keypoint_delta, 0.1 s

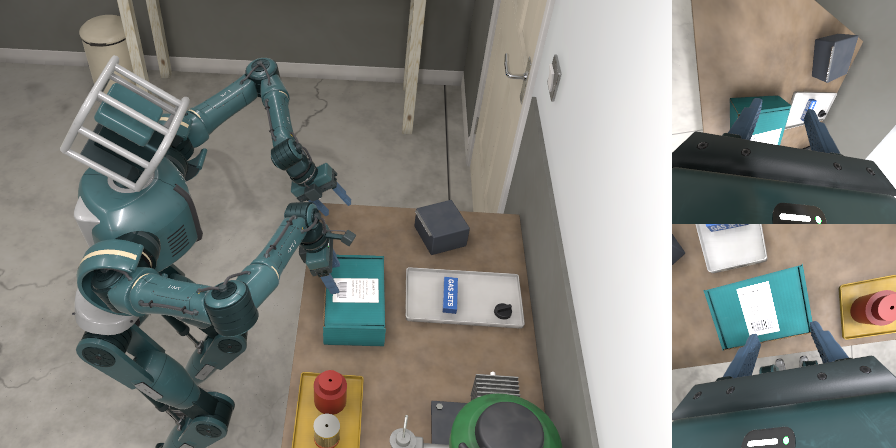R 6 1347 1111, 34 94 -2, -3 -1 -100, 70. L 10 1355 1353, 58 82 -1, 81 -58 -3, 60. Base. Camera 1547, 1 73 69, 100 -1 0

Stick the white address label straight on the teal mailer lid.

R491481474499501500499501500 L500500500500500501500500500 B500500500
